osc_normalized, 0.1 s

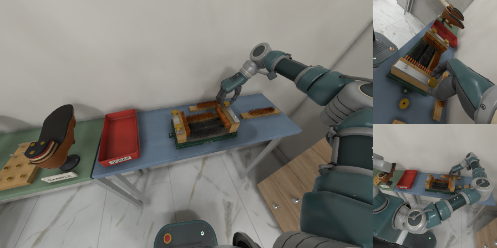R 584 -257 919, -1 0 -100, -12 99 0, 31, tips 15 24 124, 24 69 125, 6 70 125, -10 43 56, -22 42 51. Base. Camera 132 -13 1299, 66 -7 -75, -11 -99 0

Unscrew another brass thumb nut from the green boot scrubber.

[0.000, -0.005, 0.001, 0.000, 0.000, 0.000, 0.34, 0.000, 0.000, 0.000, 0.000, 0.006, 0.000, 0.000, 0.000, 0.000, 0.000, -0.001, 0.008, 0.003, -0.009, 0.005, 0.000, 0.000, 0.000]
